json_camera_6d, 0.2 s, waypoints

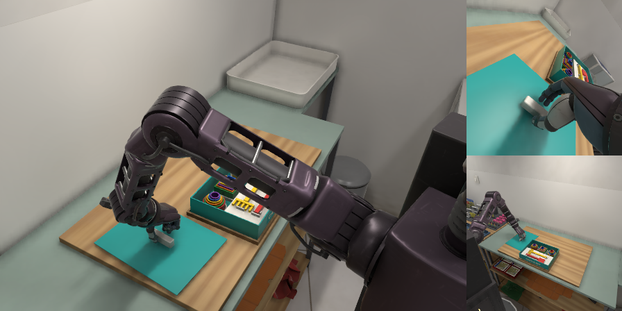R -173 187 966, -5 81 58, 54 -47 70, 28, tips 13 19 104, 20 59 105, 5 59 105, -8 34 55, -18 33 50. Base. Camera 773, 5 -81 -58
{"arm": {"position": [-0.173, 0.187, 0.966], "rotation": [-0.838, -0.353, 0.416, 0.543, -0.468, 0.697], "gripper": 0.028, "thumb": [0.013, 0.019, 0.104], "index": [0.020, 0.059, 0.105], "middle": [0.005, 0.059, 0.105], "ring": [-0.008, 0.034, 0.055], "little": [-0.018, 0.033, 0.050]}, "base": [0.000, 0.000, 0.000]}

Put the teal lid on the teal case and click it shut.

{"arm": {"position": [-0.173, 0.197, 0.974], "rotation": [-0.831, -0.361, 0.424, 0.554, -0.460, 0.694], "gripper": 0.028, "thumb": [0.013, 0.019, 0.104], "index": [0.020, 0.059, 0.105], "middle": [0.005, 0.059, 0.105], "ring": [-0.008, 0.034, 0.055], "little": [-0.018, 0.033, 0.050]}, "base": [0.000, 0.000, 0.000]}
